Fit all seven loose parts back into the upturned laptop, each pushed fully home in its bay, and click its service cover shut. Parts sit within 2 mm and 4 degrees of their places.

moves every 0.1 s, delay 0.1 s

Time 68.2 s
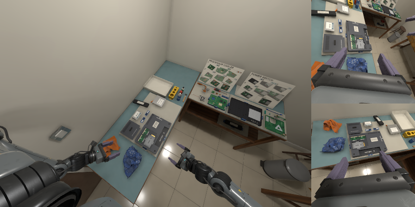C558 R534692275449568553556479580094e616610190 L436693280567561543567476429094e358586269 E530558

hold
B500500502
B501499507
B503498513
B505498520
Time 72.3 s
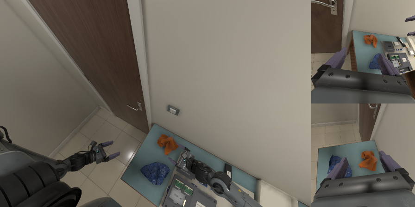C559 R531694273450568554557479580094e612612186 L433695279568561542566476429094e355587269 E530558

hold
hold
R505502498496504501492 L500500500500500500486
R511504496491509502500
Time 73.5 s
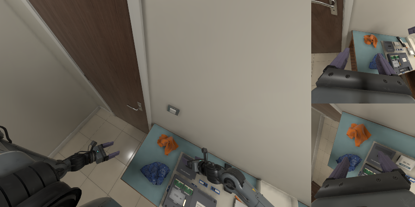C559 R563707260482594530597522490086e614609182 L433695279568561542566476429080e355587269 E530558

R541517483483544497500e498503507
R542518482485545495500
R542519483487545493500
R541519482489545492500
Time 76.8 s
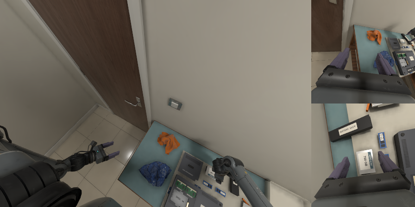C558 R618728239540589477450500413086e603622196 L434692281567561542566476429080e356585271 E530558

E468506
E435511
E403517
E379521
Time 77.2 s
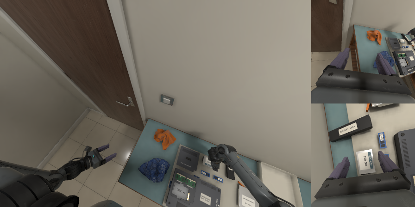C559 R616728254542589482461500408086e607621209 L429692273562561550574476437080e353584254 E517561

E367523
E371523
E388520
E418515
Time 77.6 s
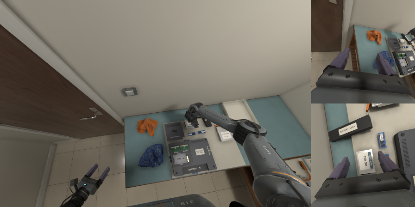C565 R587727311546589507515500401086e603620268 L418691229527561575596476485080e364583172 E488566

E453508
hold
hold
hold
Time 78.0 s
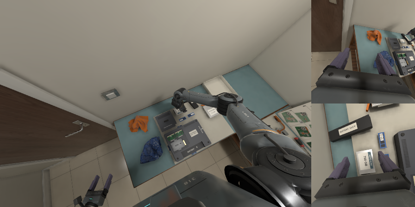C568 R563728331542589519542500409086e589621294 L422692206505561579596476512080e385584137 E475568

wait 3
R500501500
R500504500
R500508499
R500511499
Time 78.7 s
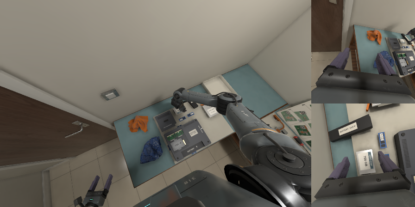C568 R562729332542589519542500409086e588622295 L422692206505561579596476513080e385584136 E475568

R501513500
R500515500
R500514500501500500500
R500512500
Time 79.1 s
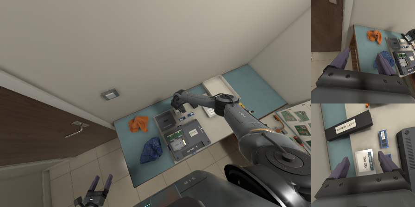C568 R562735332542589519542500409086e585624294 L422692206505561579596476513080e385584136 E475568

R500508499
R500505499
hold
hold
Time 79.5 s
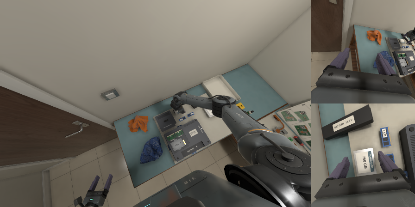C568 R562738331542589520542500409086e584625293 L422692206505561579596476513080e385584136 E475568

hold
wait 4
R500502500
R501505501
R501507500
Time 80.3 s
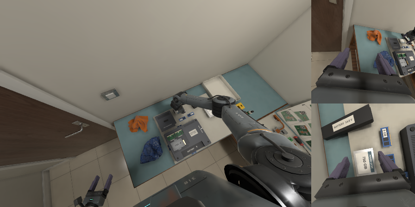C568 R562739332542589520542500409086e583626293 L422692206505561579596476513080e385584136 E475568

R501509500
R500510500
R500509500
R500507500
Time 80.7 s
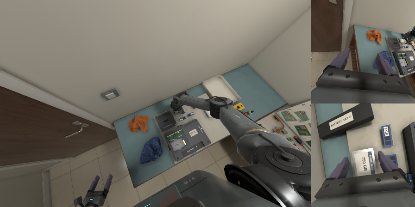C568 R563743332542589520542500409086e581627292 L422692206505561579596476513080e385584136 E475568

R500505500
hold
hold
R500500501499500500476
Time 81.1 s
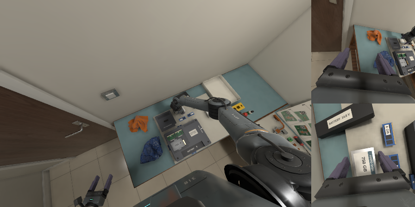C568 R562745332542589520542500409086e580628291 L422692206505561579596476513080e385584136 E475568

hold
hold
hold
hold
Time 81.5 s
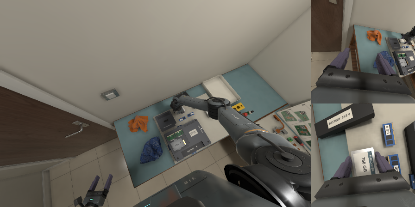C568 R562745332542589519542499409069e579628291 L422692206505561579596476513080e385584136 E475568

hold
hold
R500500500500500500504
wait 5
R500498500
R500496500
R501490500
R500484500
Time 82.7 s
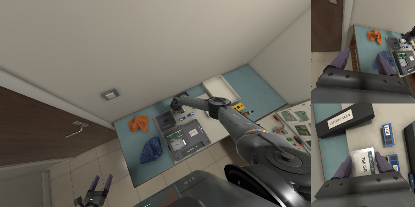C568 R563743332542589519542499409069e581627292 L422692206505561579596476513080e385584136 E475568

R499480497499497501500
R498478493496493501500
R498482487492488502500
R496488482489482503500
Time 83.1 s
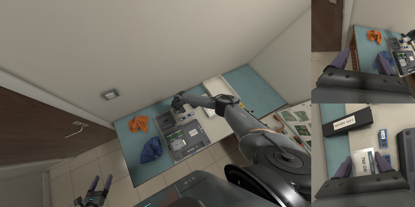C568 R562735329539590519549497413069e587624293 L422692206505561579596476513080e385584136 E475568

R495494477488477504500
R494497474487474505500
R494498473487473505500
R494498473488472506500
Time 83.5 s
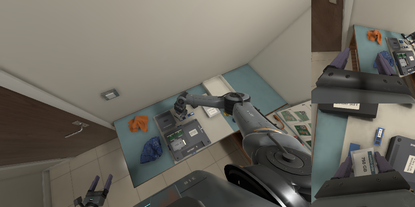C568 R559732317526596512581486443069e598618294 L422692206505561579596476513080e385584136 E475568

R493499474489472507500e516487501
R494499473490472507500
R493498473491472507500
R494498473492471508500
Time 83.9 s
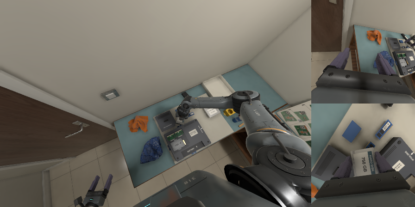C568 R556732305512599505598489485069e605613294 L422692206505561579596476513080e386585136 E475568

R493498474494471509500
R493498474495471509500
R494499473495471509500
R494499473496471510500
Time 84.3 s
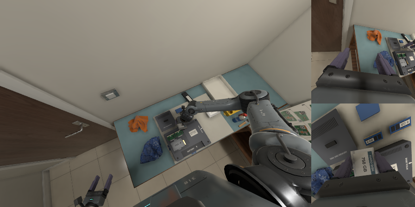C568 R553731293497600499595503530069e611610292 L422692206505561579596476513080e386585136 E475568

R494499473498471511500
R494499473499471511500
R493499473500471511500
R493499473501471512500
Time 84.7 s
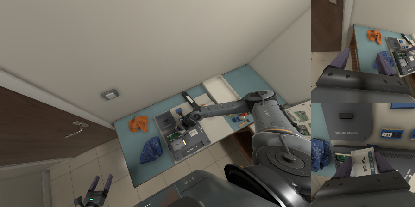C568 R550731281482598492571518568069e616608290 L422692206505561579596476513080e386585136 E475568

R494499473502471513500
R494499473503472513500e505498498
R494499473504472513500e503499499
R493499474505472514500
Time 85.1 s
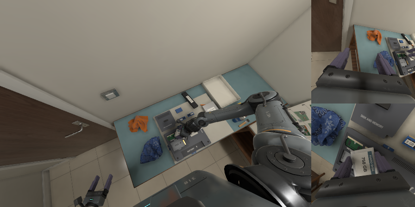C568 R547730269468594486531524592069e618607289 L422692206505561579596476513080e385584136 E475568

R494500473506473514500
R494500473507474515500
R494499474508474515500
R495500474509475515500
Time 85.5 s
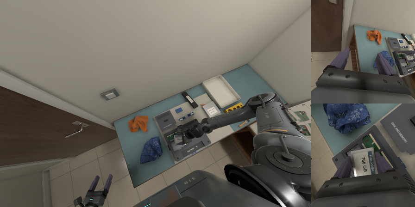C568 R545730259456588480492518598069e619608287 L422692206505561579596476513080e385584136 E475568

R495503477508479513500
R496506482507483511500
R498508488505489507500
R499509494503494504500
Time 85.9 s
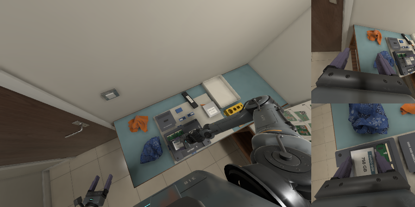C568 R543732249447581476460501592069e617613285 L422692206505561579596476513080e385584136 E475568

R499508497
R500506499
R500503500
hold
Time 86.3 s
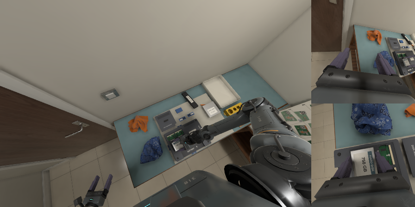C568 R542735248446580475458500591069e616615285 L422692206505561579596476513080e385584136 E475568

hold
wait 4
R500501501499500500500
R499502501497500499500
R499502500497500499500
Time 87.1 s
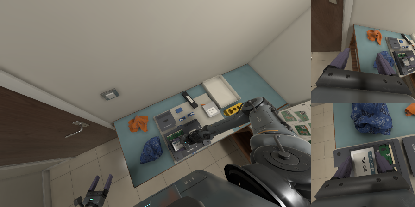C568 R542736249446580474458502591069e615615285 L422692206505561579596476513080e385584136 E475568

R499503500497500499500
R500504500
R499503500
R500502501
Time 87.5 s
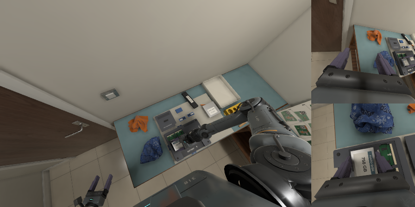C568 R542737249447580471458505591069e614616285 L422692206505561579596476513080e385584136 E475568

R499501502
R499501502502500501500
R500502501503500501500
R500504500503500501500
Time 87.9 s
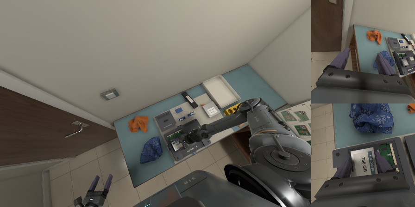C568 R542738249446580473458503591069e614617285 L422692206505561579596476513080e385584136 E475568

R500505500503500501500
R500505500
R500504500
R501502500
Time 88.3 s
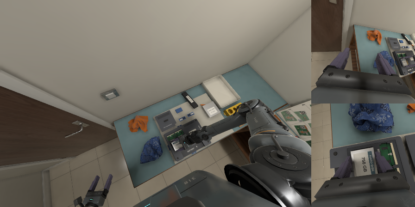C568 R542740249446580475459500591069e613618284 L422692206505561579596476513080e385584136 E475568

R502501501
R503500501
R504500502
R503500501
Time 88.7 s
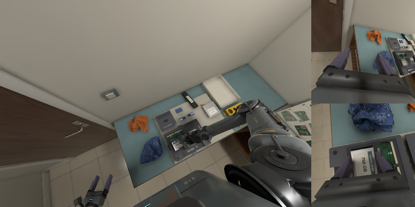C568 R543740249446580475458500591069e614618284 L422692206505561579596476513080e385584136 E475568

R502500501
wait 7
R501500500
R500500500500500500510
R500500500500500500507
hold
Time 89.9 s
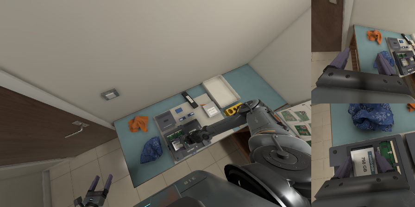C568 R543740249446580475458500591069e614618284 L422692206505561579596476513080e385584136 E475568

hold
R500500500
hold
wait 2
R500498500
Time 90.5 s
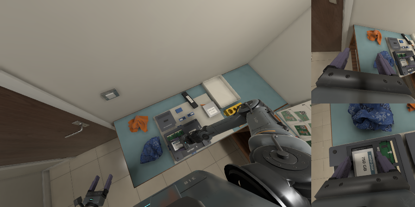C568 R543740249446580475458500591076e614618284 L422692206505561579596476513080e385584136 E475568

R500496500
R500490500
R500482500
R500472500
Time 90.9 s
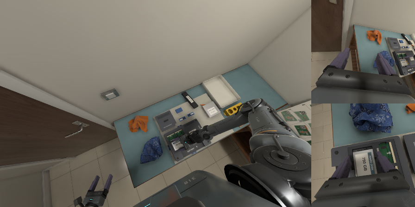C568 R543737249446580475458500591076e615616284 L422692206505561579596476513080e385584136 E475568

R500466500e514476506
R500465500
R499467501
R500475500
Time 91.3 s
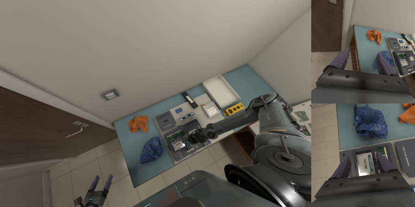C568 R543721249446580476459500591076e623604286 L422692206505561579596476513080e386585136 E475568

R500485500
R499493499
hold
R500500500
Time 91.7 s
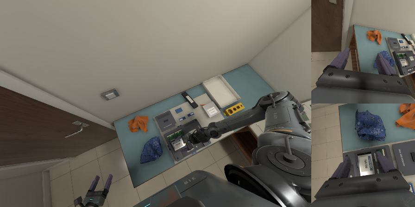C568 R543716249446580475458500591076e625602285 L422692206505561579596476513080e386584136 E475568

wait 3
B500498498
B499492494
B498482488
B498472482
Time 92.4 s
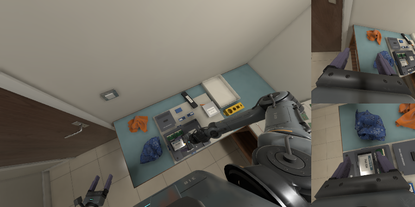C568 R544716251445580476459500591076e629601286 L423691208505561579596476512080e387584140 E475568

B497464475
B496457470
B495450465
B494444462
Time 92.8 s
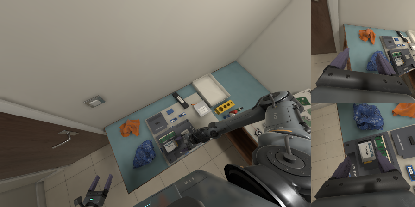C568 R550715255445580476460500592076e637600290 L428690214506561579596476511080e393582148 E475568

B493440458
B492436456
B492434454
B492433454
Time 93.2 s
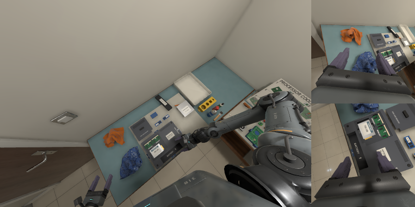C568 R547715253445580476459500591076e629600289 L425690211506561579596476511080e388583142 E475568

B492434454
B493436455
B493439457
B493443460
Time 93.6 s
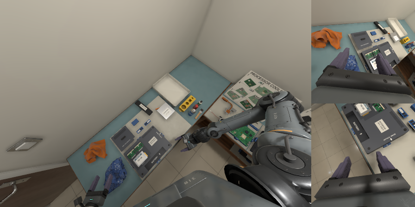C567 R552715255445580476460500592076e634600290 L430690213506561579596476511080e393583144 E475568

B494448464
B496455469
B497462474
B497470479
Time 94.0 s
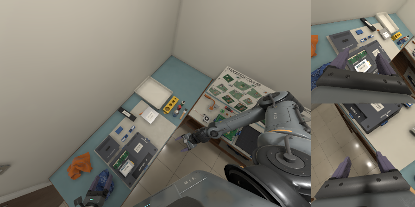C568 R546713249445580476460500592076e631598283 L424689208506561579596476511080e387581140 E475568

B498479485
B499489492
hold
hold
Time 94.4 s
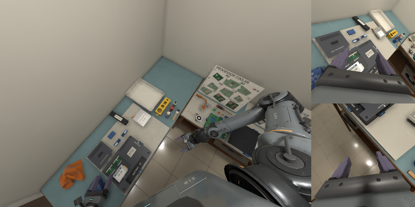C568 R544715253446580475458500591076e626600289 L423691209504561579596476513080e387583139 E475568

hold
hold
hold
hold
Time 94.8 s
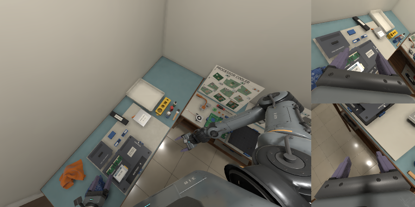C568 R544715253446580475458500591076e625600290 L423691209504561579596476513080e387583139 E475568

R496499504500499500460 L501500506499501501460
R491497508501498499460 L504501513499502501460
R482495516502496499460 L506502524498504502460
R475494521501493498500 L508503533496505504500
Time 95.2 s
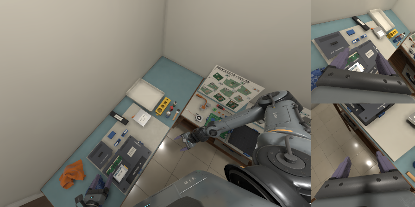C568 R541714255447581475456499590076e623600292 L424691213505562578597477511080e387584139 E475568

R469493528502492497500 L510503542495507505500
R465492532502491497500 L513504547495508505460
R464493532502491498500 L514504548495509504460
R463493533502491498460 L513504548495509504460
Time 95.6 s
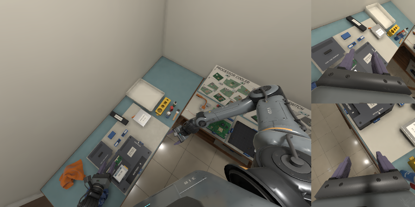C568 R529711266452583471446499584072e615601299 L428693229508567574599484504044e388591140 E475568

R463494532502490497460e458498524 L512504548495509505467
R463496533502490497460e455497523 L513505549495509505500
R463497533501490498470 L513506548495509504500
R464498532501490498500 L514506547495509504500
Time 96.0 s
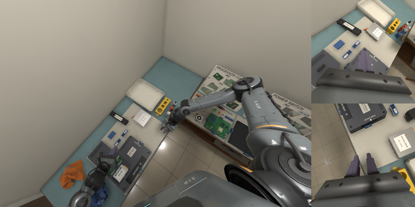C568 R512709281460586467434498575016e597600309 L434695251512573568599492491000e393607145 E475568

R464499532502491498500 L513507548495509504500
R465501532501491498500 L513507548495509503500
R468501529501491498500 L514508548495509503500
R472500524501493499500 L513508548495510503500
